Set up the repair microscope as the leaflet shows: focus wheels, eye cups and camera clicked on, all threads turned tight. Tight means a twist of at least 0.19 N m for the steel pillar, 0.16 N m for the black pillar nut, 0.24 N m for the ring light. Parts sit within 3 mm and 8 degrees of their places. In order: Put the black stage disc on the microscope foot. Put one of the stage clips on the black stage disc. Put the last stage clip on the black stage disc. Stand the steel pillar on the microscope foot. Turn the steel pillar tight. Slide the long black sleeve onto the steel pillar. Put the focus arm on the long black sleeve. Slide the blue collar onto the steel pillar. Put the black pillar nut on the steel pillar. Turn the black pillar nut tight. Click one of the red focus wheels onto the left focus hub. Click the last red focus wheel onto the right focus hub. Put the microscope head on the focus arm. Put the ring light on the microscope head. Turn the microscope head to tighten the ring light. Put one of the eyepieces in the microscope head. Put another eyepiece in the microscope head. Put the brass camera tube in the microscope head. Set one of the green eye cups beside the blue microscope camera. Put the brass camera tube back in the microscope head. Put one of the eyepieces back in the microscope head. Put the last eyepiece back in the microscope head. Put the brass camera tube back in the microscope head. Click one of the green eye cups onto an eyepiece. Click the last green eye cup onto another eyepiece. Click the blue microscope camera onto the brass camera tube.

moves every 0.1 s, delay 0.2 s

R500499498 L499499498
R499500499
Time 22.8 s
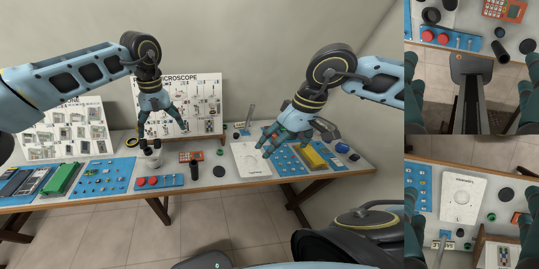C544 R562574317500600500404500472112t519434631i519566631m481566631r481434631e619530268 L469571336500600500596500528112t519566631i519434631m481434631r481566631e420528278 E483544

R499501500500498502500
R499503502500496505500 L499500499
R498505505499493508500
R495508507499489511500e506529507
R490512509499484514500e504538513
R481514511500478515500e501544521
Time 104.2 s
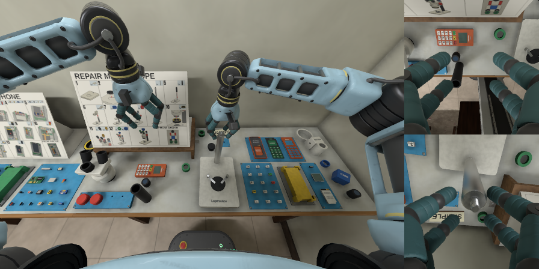C551 R519590330496600500402496481032t519476631i519524631m481523631r481477631e590538296 L460569324500600500600500499045t519531631i519470631m481470631r481530631e397530284 E500550

R492500493501431500500
R493500491501430500500
R495500489501430500500
R497499489500430500500
R500499489500430500500e497500501
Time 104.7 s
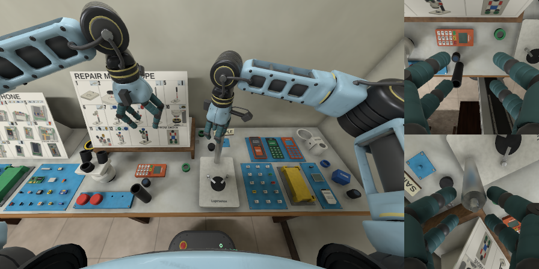C551 R515590327498600497463497407032t519476631i519524631m481524631r481476631e587540298 L460569324500600500600500499045t519531631i519470631m481470631r481530631e397530284 E500550

R502499489500430500500
R504500489501430500500
R506500489501429500500
R508500491500429500500
R509500493500430500500
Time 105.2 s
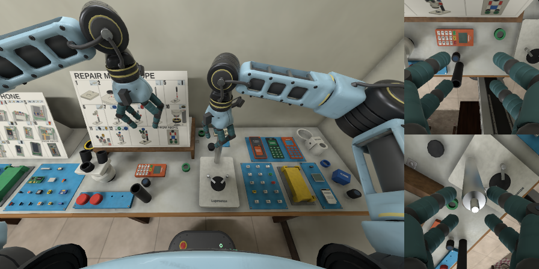C551 R515589323501600497564497423032t519476631i519524631m481524631r481476631e586541298 L460569324500600500600500499045t519531631i519470631m481470631r481530631e397530284 E500550

R510500495500430500500
R511499497501430500500
R511499499500430500500
R511500502500430499500
R510500504500430499500
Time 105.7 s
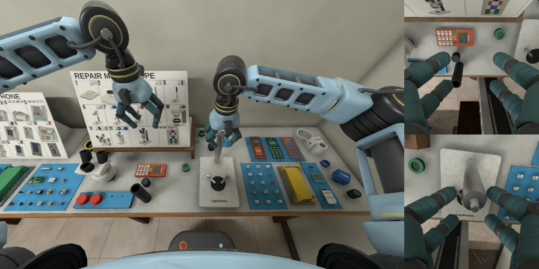C551 R519589321503600500598497521032t519476631i519524631m481524631r481476631e590543297 L460569324500600500600500499045t519531631i519470631m481470631r481530631e397530284 E500550

R509500506501429500500e508501496
R507499507500429500500
R505499507500442500500
R503499504500466500500
hold
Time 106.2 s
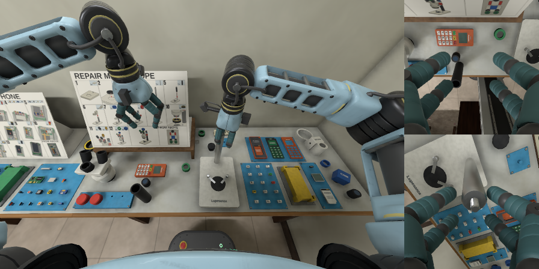C551 R523589323501600503528497596032t519476631i519524631m481524631r481476631e593545295 L460569324500600500600500499045t519531631i519470631m481470631r481530631e397530284 E500550

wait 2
R500500499
hold
Rt500505500i500495500m500494500r500506500
Ri500495499m500494499r500506499
Rt500516494i500475490m500475490r500525490
Rt500504500i500501500m500496500r500505500
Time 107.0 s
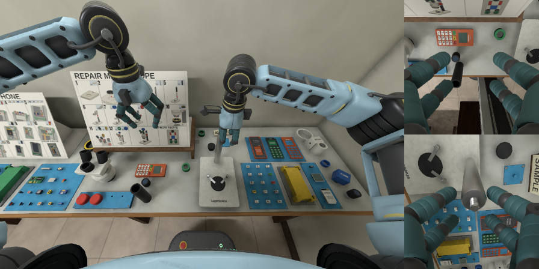C551 R523589324501600503509497600030t519478631i519523631m481523631r481477631e594545295 L460569324500600500600500499045t519531631i519470631m481470631r481530631e397530284 E500550

Rt500497501m500499502r500501502
Rt500506498i500487496m500496499r500504499
Rt500522489i500463480m500471482r500529482
Rt500534478i500450461m500458462r500542462
R500499498500502500500t500534477i500450457m500462463r500538463
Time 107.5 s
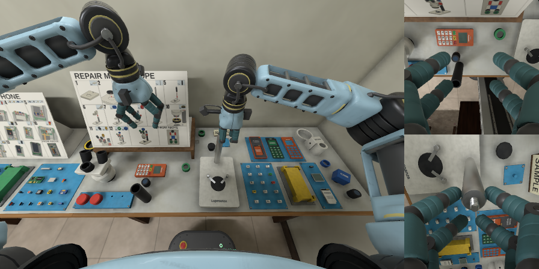C550 R523589324501600503509497600022t519482630i519521630m481511629r481489630e594545295 L460569324500600500600500499045t519531631i519470631m481470631r481530631e397530284 E500550

R499499496500515500500t500535477i500450457m500462463r500538463
R498499494500531500500
R496499492500549500500
R494499491500561500500i500450456
R492499492500568500500
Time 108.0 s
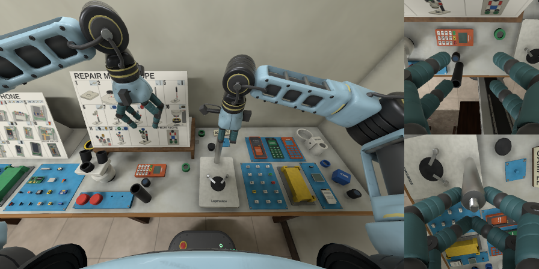C551 R523590324501600503525497597017t518485629i519518630m481504626r481495626e593545295 L460569324500600500600500499045t519531631i519470631m481470631r481530631e397530284 E500550

R491499493500570501500
R490499496500570501500e490495504
R489499498500570501500e489492504
R489499500500570500500e489493504
R489499503500570500500
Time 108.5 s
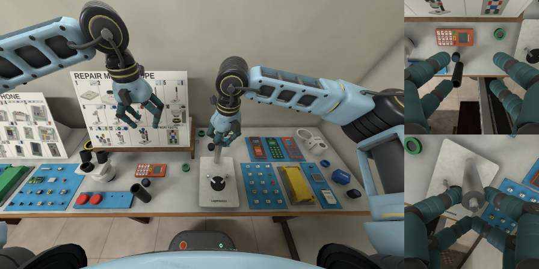C551 R520590321503600500595497532017t518485629i519518630m481504626r481495626e590544297 L460569324500600500600500499045t519531631i519470631m481470631r481530631e397530284 E500550

R491499505500571501500
R492499507500571501500
R494499508500570501500
R496499509500570500500
R499499510500570500500
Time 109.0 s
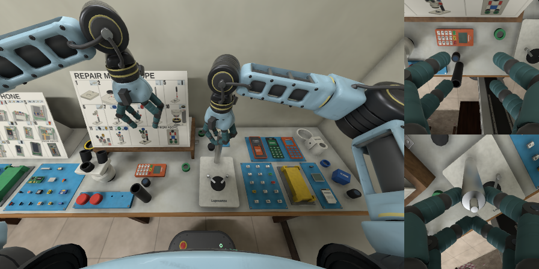C550 R515590322502600497572497431017t518485629i519518630m481504626r481495626e586542298 L460569324500600500600500499045t519531631i519470631m481470631r481530631e397530284 E500550

R501499510500570500500
R504499510501570500500
R506499509501570500500e505493497
R508499507500570500500
R509499506500571500500
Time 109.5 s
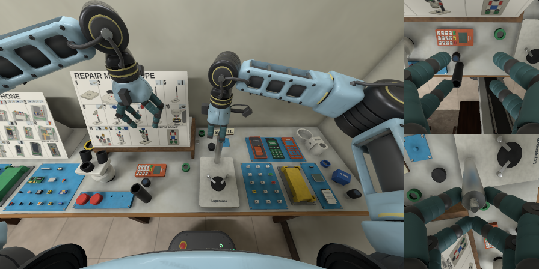C551 R515590327498600497474496404017t518485629i519518630m481504626r481495626e586541298 L460569324500600500600500499045t519531631i519470631m481470631r481530631e398530284 E500550

R511499503500571500500
R511499501500566500500
R508499500500546500500
hold
Rt500534478i500450455
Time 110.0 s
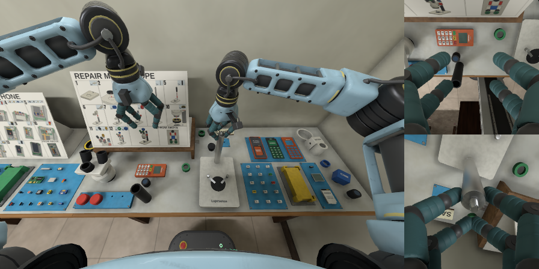C551 R518590330496600500403496477017t518485629i519518630m481504626r481495626e590538296 L460569324500600500600500499045t519531631i519470631m481470631r481530631e397530284 E500550

R501499499500502500500
hold
R501499499500500500500
Rt500527485i500457470m500469474r500531474
Rt500510496i500483493m500488493r500512493
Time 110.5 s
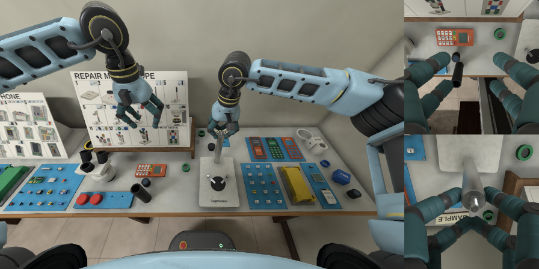C551 R519590330496600501400496498017t518485629i519518630m481504626r481495626e590538296 L460569324500600500600500499045t519531631i519470631m481470631r481530631e397530284 E500550

Rt500499500i500501500m500501500r500499500
Rt500497500i500503500m500503500r500497500
Rt500495500i500504500m500504500r500496500
Rm500503500r500497500
Rt500499500
Rt500499501i500499500m500509502r500491502
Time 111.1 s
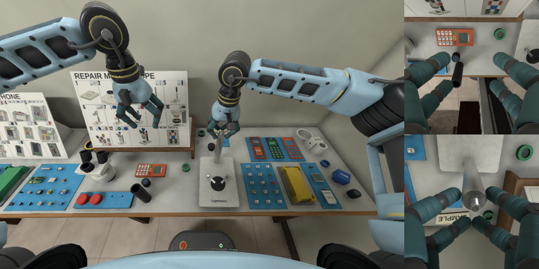C551 R519590330496600501400496497026t518480629i519523630m481508627r481491627e590538296 L460569324500600500600500499045t519531631i519470631m481470631r481530631e397530284 E500550

R500499499500497500500t500498501i500500501m500511503r500489503
R498499498500484500500t500497501m500511503r500489503
R495499498500468500500t500498501m500508502r500492502
R493500497500451500500m500505502
R491500496500439500500t500499501m500503501r500497501
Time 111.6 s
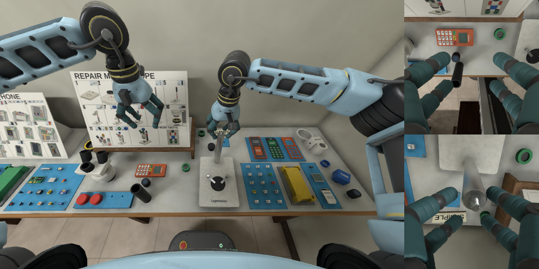C551 R519590330496600500401496486030t518477630i519524631m481520630r481480630e590538296 L460569324500600500600500499045t519531631i519470631m481470631r481530631e397530284 E500550

R491500494501432500500
R492499492501430500500
R494499490501429500500e493502503
R496500489500429500500e495501502
R499500488500429500500
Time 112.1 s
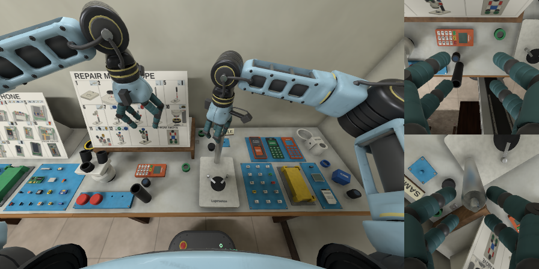C551 R515590328497600497454497411032t518476631i519524631m481523631r481476631e587540298 L460569324500600500600500499045t519531631i519470631m481470631r481530631e397530284 E500550

R501500488500429500500
R503499488501429500500
R505499489501429500500
R507499491501429500500
R509500492500429500500
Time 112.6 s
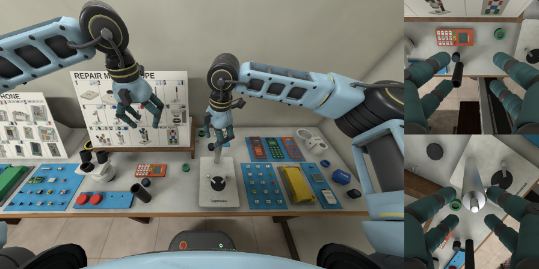C551 R515590323501600497558497418032t518476631i519524631m481523631r481476631e586541298 L460569324500600500600500499045t519531631i519470631m481470631r481530631e397530284 E500550

R510500494500429500500
R511500497500430499500
R511500499500430499500
R511500501500429500500e509502496
R510499503500429500500
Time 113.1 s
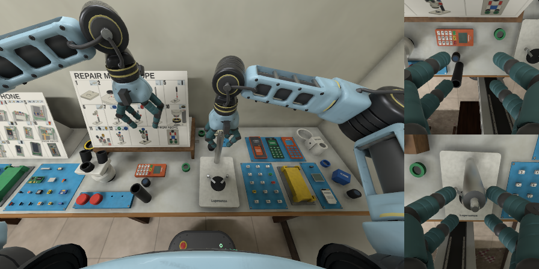C551 R519590321503600500599497513032t518476631i519524631m481523631r481476631e589544297 L460569324500600500600500499045t519531631i519470631m481470631r481530631e397530284 E500550

R510499505500429500500
R508499507500429500500
R506500508500433500500
R503500506501453500500
hold
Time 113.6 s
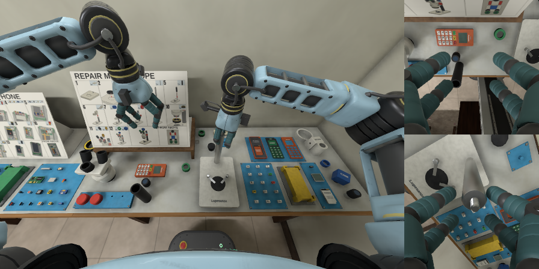C550 R523590323502600503534497594032t518476631i519524631m481523631r481476631e593545296 L460569324500600500600500499045t519531631i519470631m481470631r481530631e397530284 E500550

hold
hold
R500499499500500500500
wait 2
Rt500507500i500494500m500495500r500506500
Rt500511500m500490500r500511500
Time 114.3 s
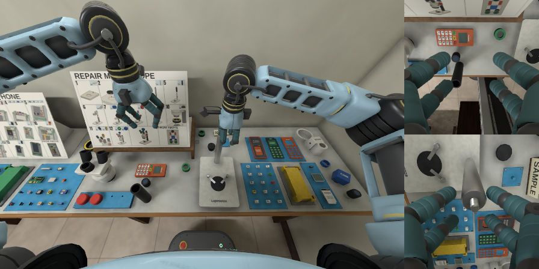C551 R523590325501600504504496600032t518476631i519524631m481523631r481476631e594546295 L460569324500600500600500499045t519531631i519470631m481470631r481530631e397530284 E500550

R501500498t500506500i500494500r500507500
Rt500503499i500500499m500495500r500505500
Rt500508497i500488496m500492497r500509497
Rt500521490i500467484m500474485r500528485
Rt500531482i500454469m500461471r500539471
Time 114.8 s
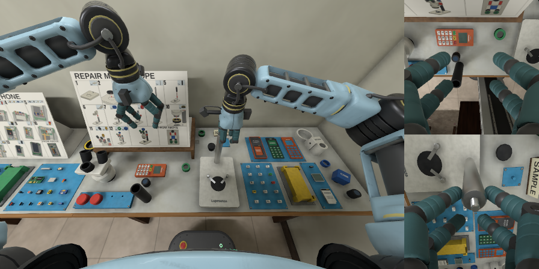C551 R523590324501600504504496600022t518483631i519521632m481514631r481485631e594546295 L460569324500600500600500499045t519531631i519470631m481470631r481530631e397530284 E500550

Ri500454468m500468475r500532475
R501499499500502500500t500529484i500456470m500471479r500529478
R500499497500515500500t500528485i500457472m500473480r500527480
R499499495500530500500t500527485i500458473m500473481
R497499493500547500500i500458474m500474482r500526481
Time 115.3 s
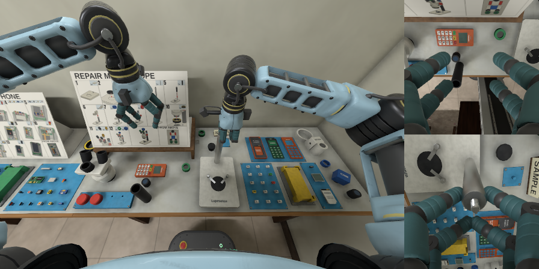C551 R523590324501600503506496600018t519485630i519519631m481505626r481495627e594546295 L460569324500600500600500499045t519531631i519470631m481470631r481530631e397530284 E500550

R496499492500558501500t500526486i500459474e495495502
R494499492500564501500e495494502
R492499493500566501500e493494503
R491499495500566500500
R491499497499567500500m500475482r500525482
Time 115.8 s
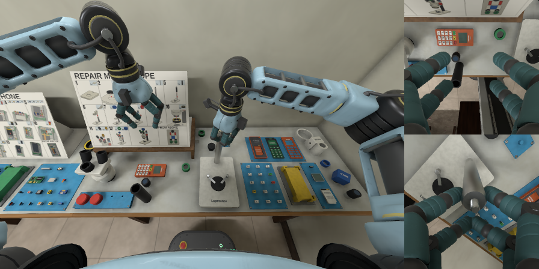C551 R521590322503600502574497567018t518485630i519519631m481505627r481495627e592544296 L460569324500600500600500499045t519531631i519470631m481470631r481530631e397530284 E500550

R490499499500567501500
R490499500500567501500
R491499502500567500500
R492499504500566500500
R493499506500566500500
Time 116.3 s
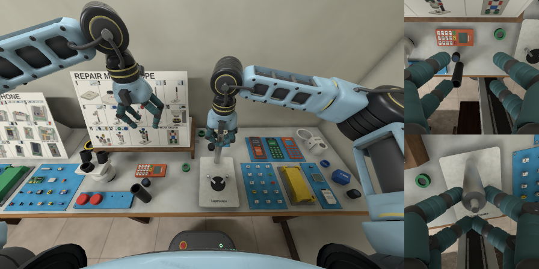C551 R517590321503600498596497471018t518485630i519519631m481505627r481495627e588543298 L460569324500600500600500499045t519531631i519470631m481470631r481530631e397530284 E500550

R495499507501566500500e495494501
R497499508500567500500e498495500
R499499509500567500500e500494499
R501499509500567500500
R503499509501567500500
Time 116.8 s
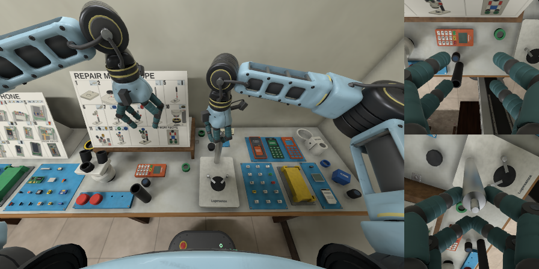C551 R515590325500600496525496403018t518485630i519519631m481505627r481495627e585541298 L460569324500600500600500499045t519531631i519470631m481470631r481530631e397530284 E500550

R505499508501567500500
R506499507500564500500
R506499505500553500500
R505499503500541500500
R504499501500533500500
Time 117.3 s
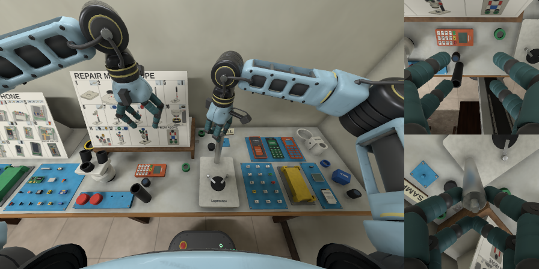C550 R516590329497600498432496427018t518485630i519519631m481505627r481495627e587540298 L460569324500600500600500499045t519531631i519470631m481470631r481530631e397530284 E500550

R504499501500528500500
R503499500500519500500
hold
hold
hold
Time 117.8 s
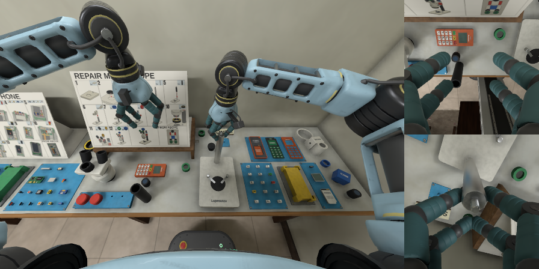C551 R518590330496600499408496462018t517485630i519519631m481505627r481495627e589539297 L460569324500600500600500499045t519531631i519470631m481470631r481530631e397530284 E500550

Rt502525487m500475483
R500499499500502500500i499459474
R501499500500508500500i499459474
R502499500500513500500i499459474
R502499499501512500500
R501499499
